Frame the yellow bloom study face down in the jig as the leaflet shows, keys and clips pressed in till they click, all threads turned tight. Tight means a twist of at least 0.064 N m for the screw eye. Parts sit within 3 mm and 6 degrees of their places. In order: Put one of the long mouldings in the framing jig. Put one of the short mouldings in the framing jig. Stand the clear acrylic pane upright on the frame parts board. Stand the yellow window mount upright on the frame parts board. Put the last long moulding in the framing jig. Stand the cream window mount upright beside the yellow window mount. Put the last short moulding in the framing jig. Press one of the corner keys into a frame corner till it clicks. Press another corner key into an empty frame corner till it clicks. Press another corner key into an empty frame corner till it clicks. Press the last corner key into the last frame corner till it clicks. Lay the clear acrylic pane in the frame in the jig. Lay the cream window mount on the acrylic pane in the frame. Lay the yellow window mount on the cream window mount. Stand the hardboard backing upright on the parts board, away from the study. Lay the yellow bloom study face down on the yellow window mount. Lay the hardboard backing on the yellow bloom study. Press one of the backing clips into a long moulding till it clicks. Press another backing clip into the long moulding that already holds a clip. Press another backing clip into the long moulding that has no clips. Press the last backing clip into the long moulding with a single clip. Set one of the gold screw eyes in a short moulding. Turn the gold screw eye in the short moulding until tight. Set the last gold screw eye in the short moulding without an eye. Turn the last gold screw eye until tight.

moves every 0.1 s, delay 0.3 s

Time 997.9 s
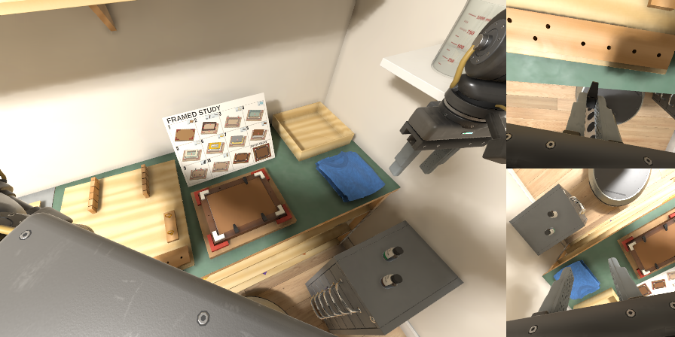C552 R575580309500600500400500492051e617494266 L420671273501600500597499526013e363575305 E520552

L513491548500516500500e530482538
L515489560500518501500e523482529
L515490561500519502500e513488517
L515490558500521501500e510493509
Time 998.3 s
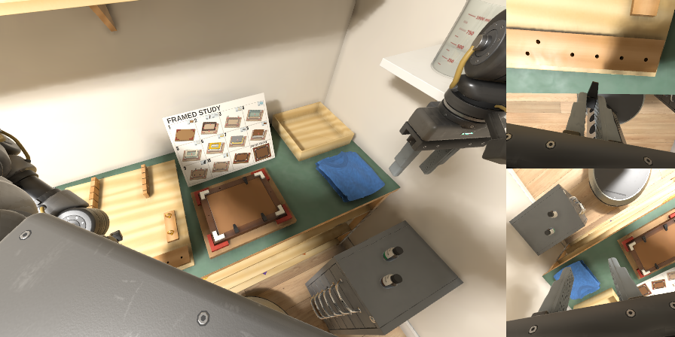C552 R575580310500600500400500492051e617494266 L423670281501600500599499517013e371571317 E520552

L515491554500523501500
L515494546501527500500
L515497538501532500500
L514499531500535500500
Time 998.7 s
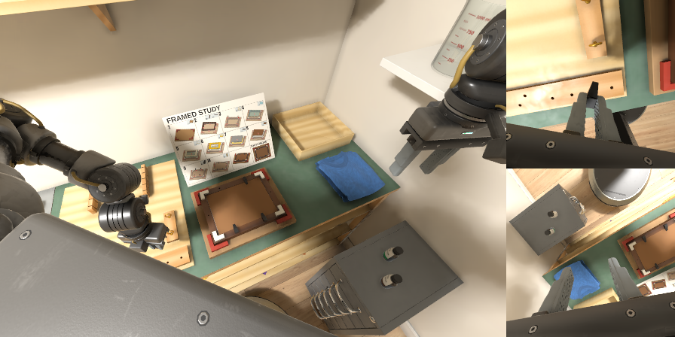C552 R575580309500600500400500492051e617493266 L428665304500600499599500490013e377565325 E520552

L513499528500537500500
L513499527500538500500
L513500526501537499500e515494511
L513500526501537499500e516493511
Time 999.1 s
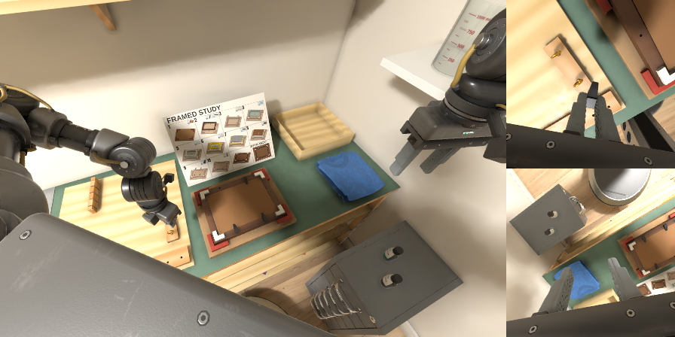C552 R575580309500600500400500492051e617493266 L434663321500600500586500449013e383562330 E520552

L513500526500538500500e515495511
L513500526500538500500
L513500527500538500500
L513500527500537500500
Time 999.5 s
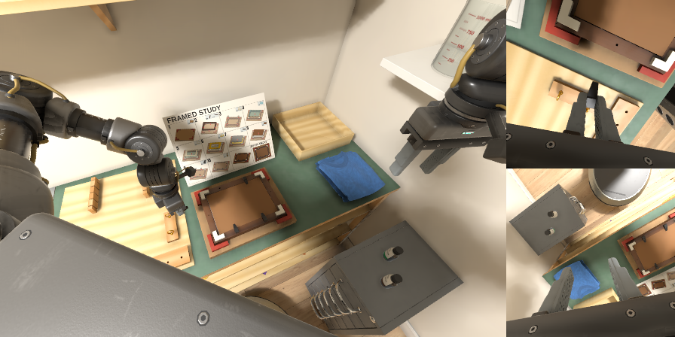C552 R575580310500600500400500492051e617494266 L440664332500600500549500413013e389560335 E520552

L513500527500538500500
L514500526501538500500
L515501526501538500500e520493511
L519506526500538500500
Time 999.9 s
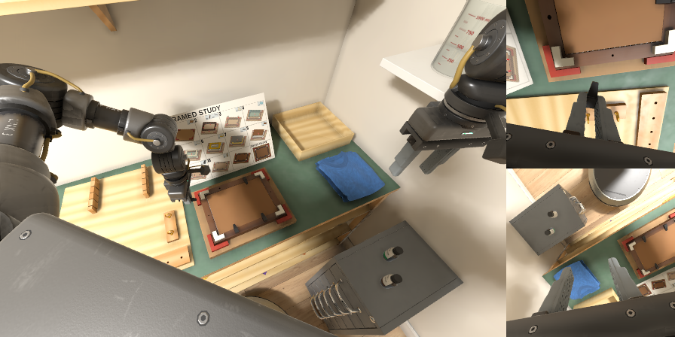C552 R575580309500600500400500492051e617494266 L445664342500600500498500400013e395560339 E520552

L524511525500537500500
L530517524500537500500
L533521523500535500500
L530525519500530500500
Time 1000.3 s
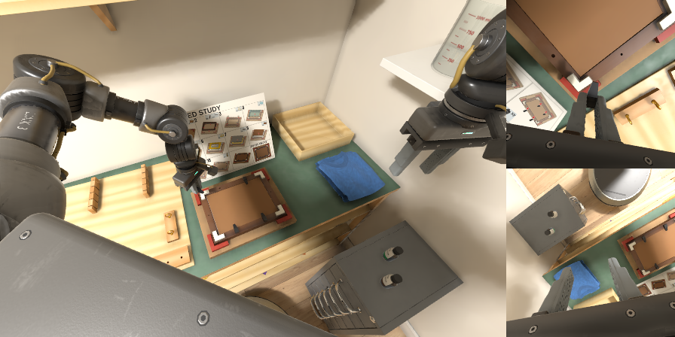C552 R575580310500600500400500492051e617494266 L451665353500600500447500415013e404558344 E520552

L523524514501523499500
L512516507501513499500
hold
hold
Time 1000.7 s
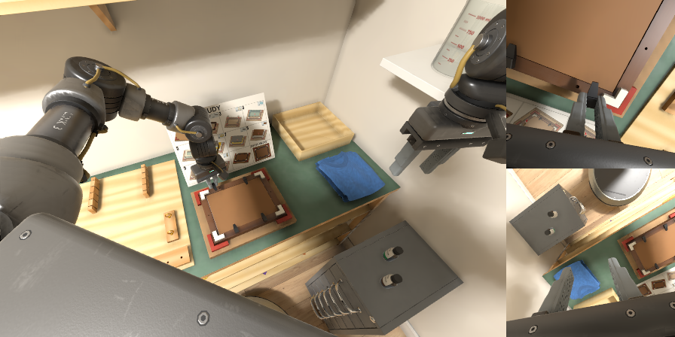C552 R575580309500600500400500492051e617493266 L463673362499600499414499449013e420563348 E520552

L499499500500500500500
hold
hold
L501501500
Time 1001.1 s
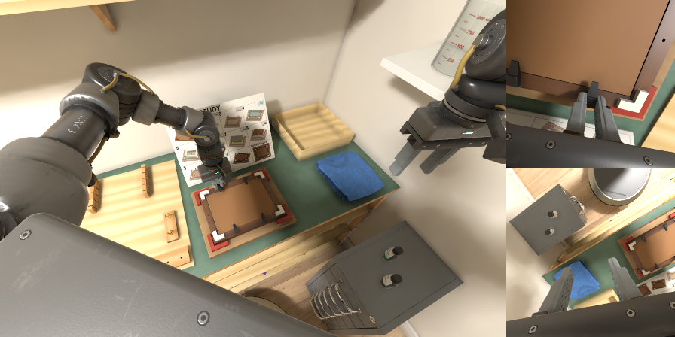C552 R575580309500600500400500492051e617494266 L467677364500600500409500459013e424565349 E520552

L501503501
L501504501500501501500
L500505501
L500505500
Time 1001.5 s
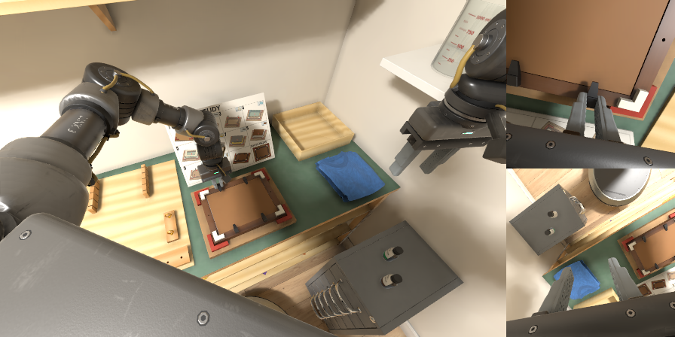C552 R575580309500600500400500492051e617494266 L466677365500600500409500459013e424565349 E520552

L500504499
L500503499
L500503500
L500504500
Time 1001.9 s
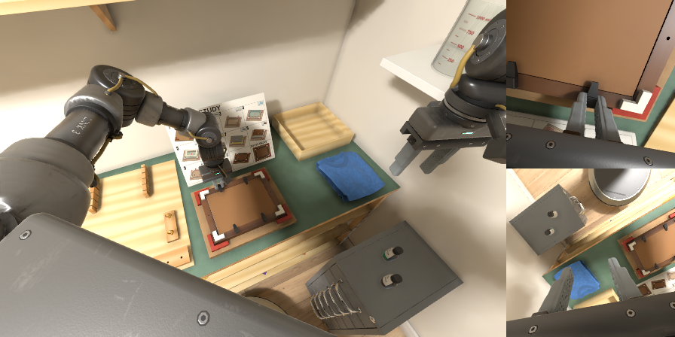C552 R575580309500600500400500492051e617494266 L467679365499600500408499460013e426567349 E520552

L500506500e503501500
L500507500e503502500
L500508500e504503500
L500510500e505505500
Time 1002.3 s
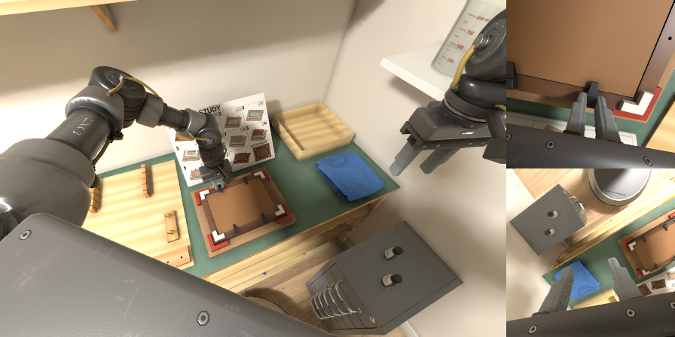C552 R575580310500600500400500492051e617494266 L467680365499600500408499460013e426567349 E520552

L500511500e505505500
L500510500
L500501500
hold
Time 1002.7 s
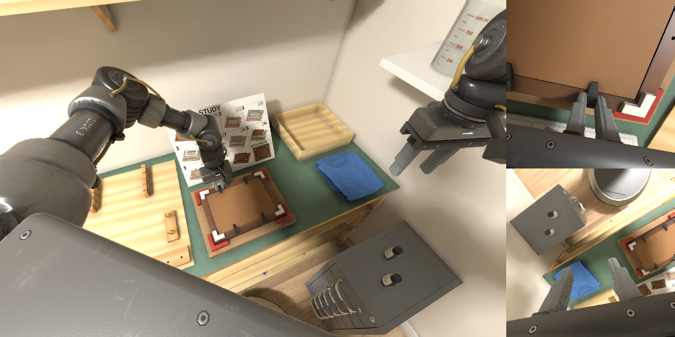C552 R575580310500600500400500492051e617494266 L467681365499600500408499460013e428567350 E520552

hold
hold
hold
hold
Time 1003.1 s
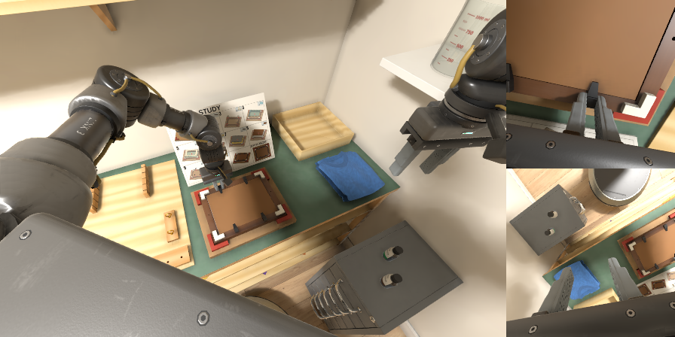C552 R575580310500600500400500492051e617494266 L467681365499600500408499460013e428567349 E520552

L500501500500500500510
L500501500500500500508
hold
hold
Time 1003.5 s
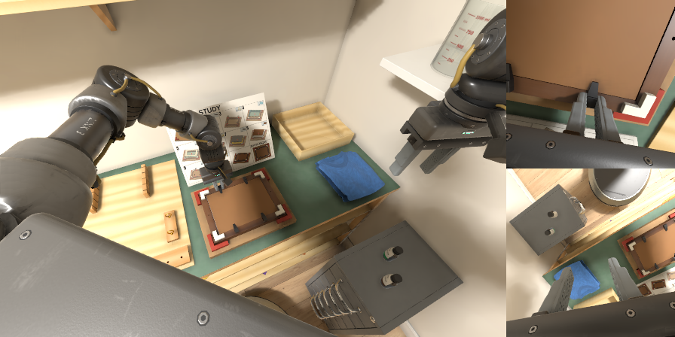C552 R575580310500600500400500492051e617493266 L467681365499600500408499460013e428567350 E520552

hold
hold
hold
hold
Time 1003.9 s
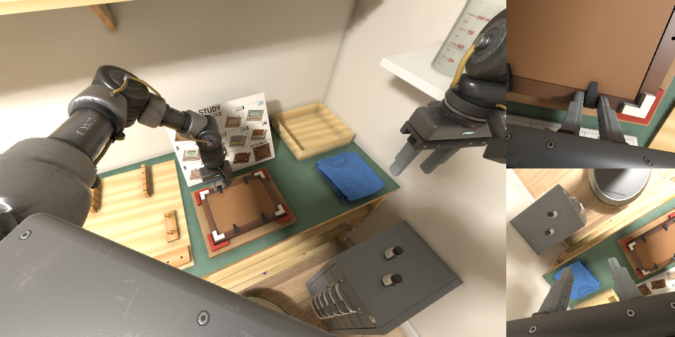C552 R575580310500600500400500492051e617493266 L467681365499600500408499460021e428567350 E520552

L501496501
L500491500
L496483495
L490478489500498500500
L482478480500494499500
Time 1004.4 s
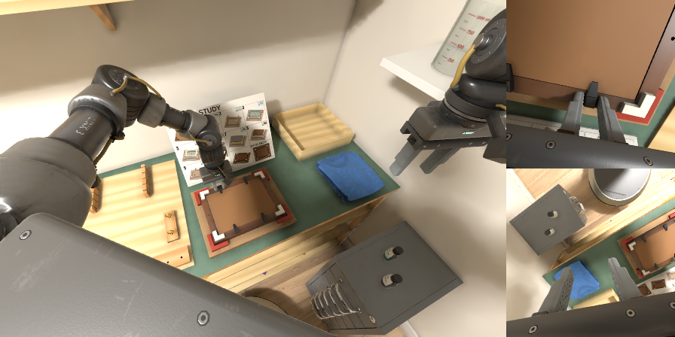C552 R575580309500600500400500492051e617493266 L467680365499600500408499460021e428567349 E520552

L474484471499487500500
L471491467499478500500
L472497468500470500500
L473500468500464500500
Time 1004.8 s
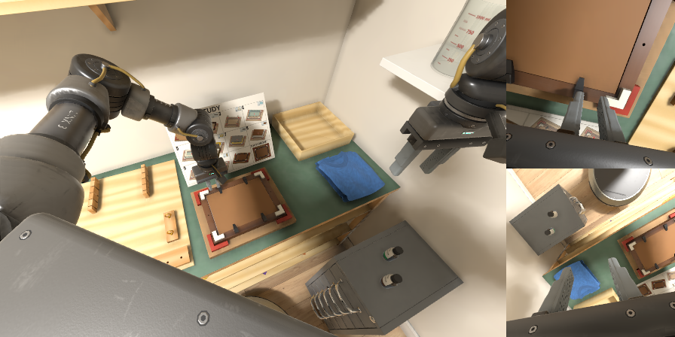C552 R575580309500600500400500492051e617493266 L461672359500600500411500455021e420561349 E520552

L474500469499462500500e463511483
L474500470499462500500e463512481
L474500470500462500500
L474500469500462500500
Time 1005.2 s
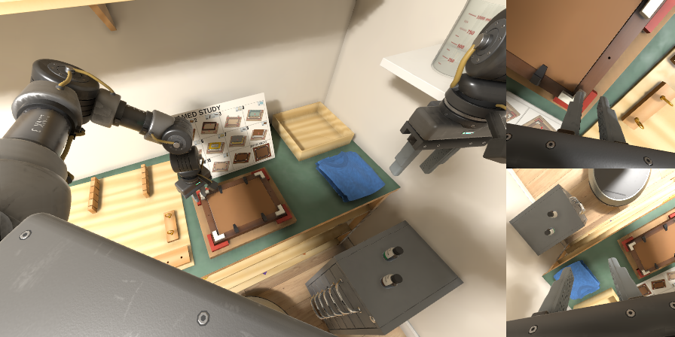C552 R575580309500600500400500492051e617493266 L451671346500600500437500422021e406561344 E520552

L474501469500462500500
L473505468500463500500
L472510468500466500500
L475518470500472500500
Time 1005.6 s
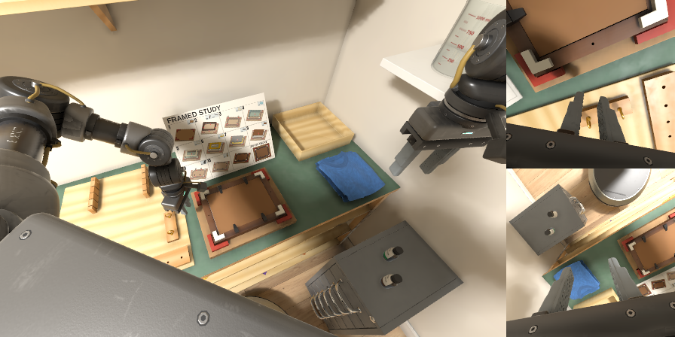C552 R575580309500600500400500492051e617494266 L440671334500600500486500401021e392565336 E520552

L480522477500480500500
L489516487500489500500
L496506495
hold
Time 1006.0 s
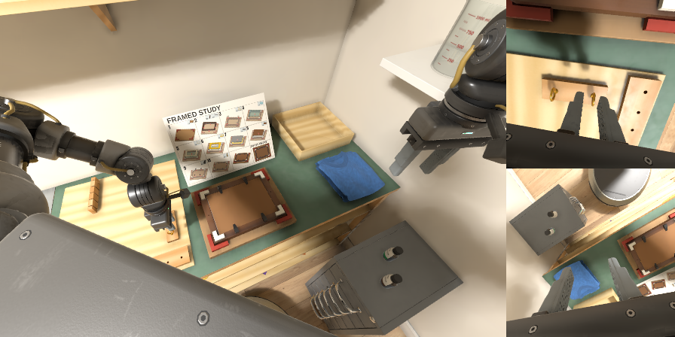C552 R575580310500600500400500492051e617494266 L430676322500600500530500405021e380568327 E520552

L500500500
hold
hold
L499507500500501500500
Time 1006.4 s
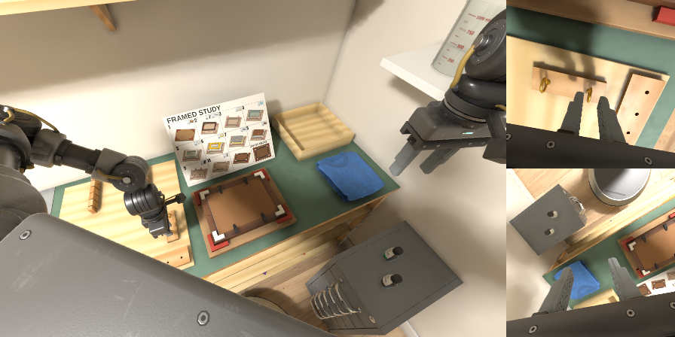C552 R575580309500600500400500492051e617494266 L428679319500600500536500407021e378571325 E520552

L499514501
L499517500500501501500e507508504
L499515500e506506504
L500509500500501500500
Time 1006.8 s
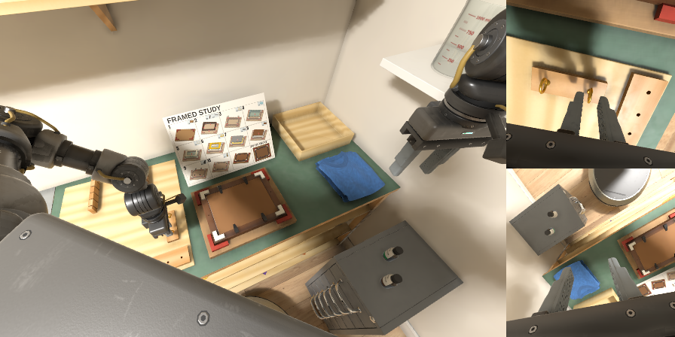C552 R575580310500600500400500492051e617494266 L427681320500600500535500406021e378571325 E520552

hold
hold
L500500500500500500479
L500500500
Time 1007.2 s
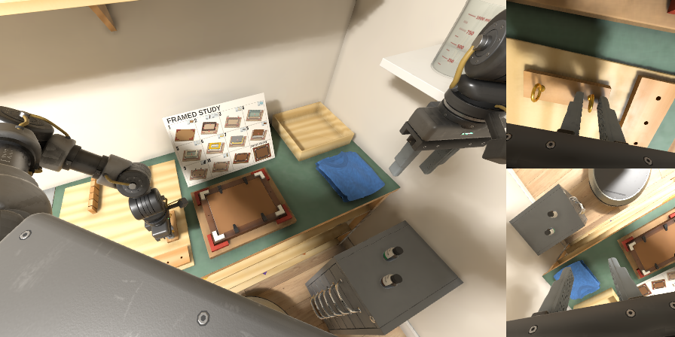C552 R575580309500600500400500492051e617494266 L427686320500600500534500406021e381574326 E520552

hold
hold
hold
hold
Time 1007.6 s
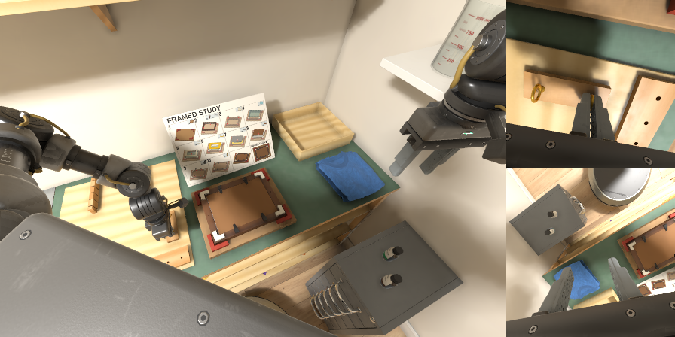C552 R575580309500600500400500492051e617494266 L427686320500600500534500406004e381574326 E520552

L500496500500499500500
L501491500500498500500
L506486502500493500500
L511484505500486500500
L518486508500477500500
L523490511500469500500
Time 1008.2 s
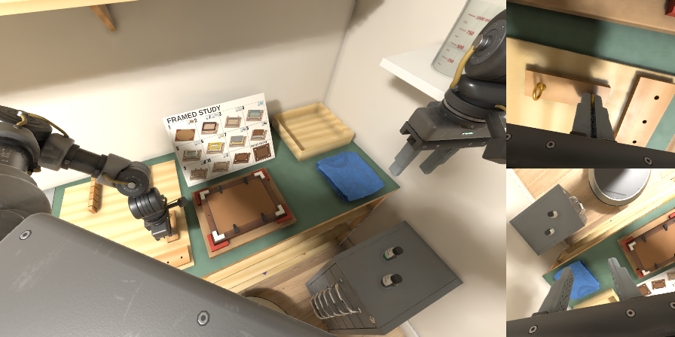C552 R575580309500600500400500492051e617494266 L427684320500600500535500406004e380573326 E520552

L527493512499465500500
L528493513499463500500e525499519
L528492513500463501500
L527492512500463501500
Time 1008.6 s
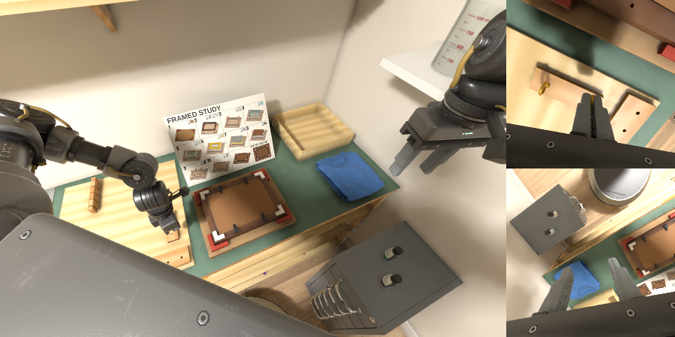C552 R575580310500600500400500492051e617494266 L434679323500600500561500421004e384572329 E520552

L527493512500463500500
L527493512500463500500
L527493512500464500500
L526494512500465500500
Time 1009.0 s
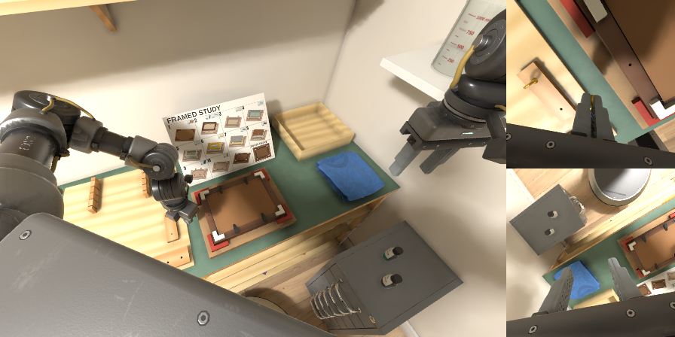C552 R575580309500600500400500492051e617494266 L445676328500600500592500461004e394572336 E520552

L522500510500470500500
L517506508500476501500
L510506504500486500500e512503504
hold
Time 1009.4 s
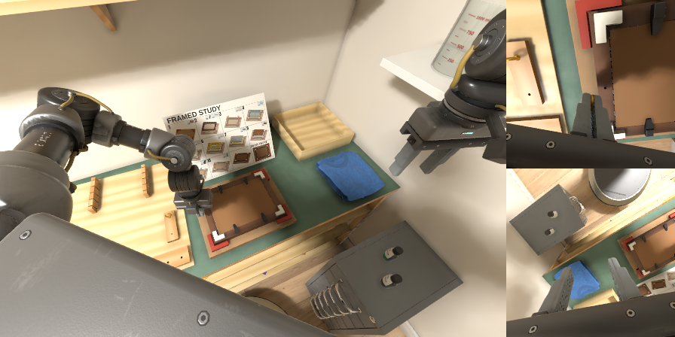C552 R575580309500600500400500492051e617494266 L456673333501600500599500510004e403573341 E520552

hold
hold
hold
L500501500
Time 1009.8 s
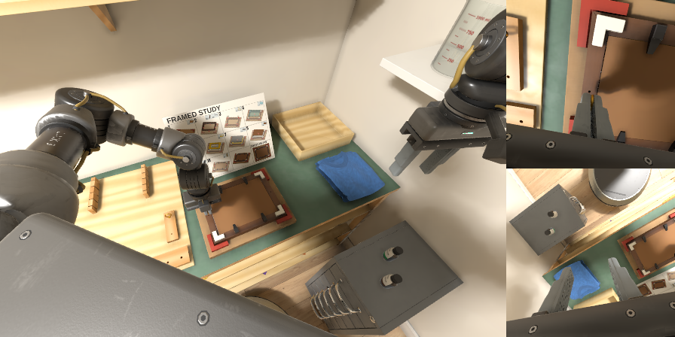C552 R575580309500600500400500492051e617494266 L460675335500600500595500533004e408574342 E520552

L499503500
L498504500
L498505500501500501500
L499505500
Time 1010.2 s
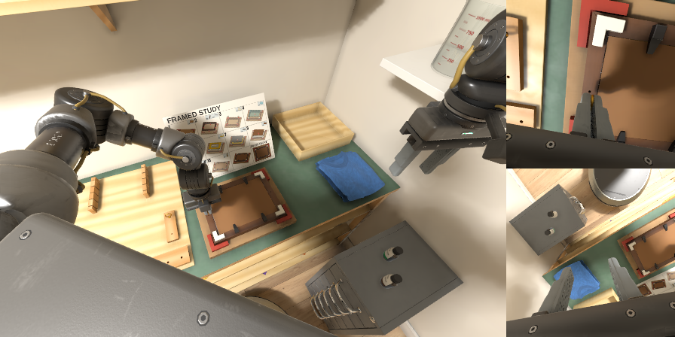C552 R575580309500600500400500492051e617494266 L460675335500600500595500532004e408574343 E520552

L500505499
L500505500
L500505500
L500505500
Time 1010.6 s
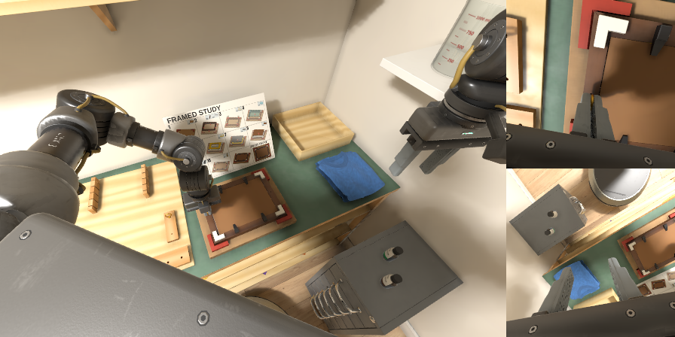C552 R575580309500600500400500492051e617494266 L460677335499600500595500532004e408575342 E520552

L500500500
hold
hold
hold
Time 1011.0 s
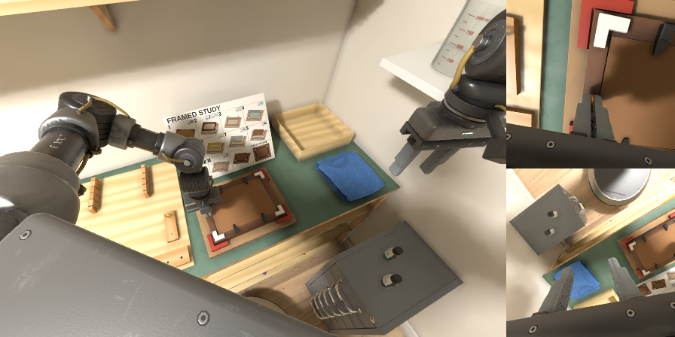C552 R575580310500600500400500492051e617494266 L460678335500600500595500532004e408576342 E520552

hold
L499500500
L499500500500503500500
L499500500500521500500
L499501500500541500500
